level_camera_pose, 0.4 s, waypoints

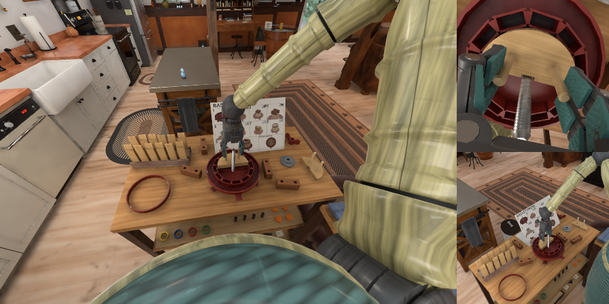R 19 542 527, 0 100 0, 99 0 16, 68. Base. Camera 703, 0 72 69, 100 0 0
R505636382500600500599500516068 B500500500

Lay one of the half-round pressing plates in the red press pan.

R504638382500600500599500516059
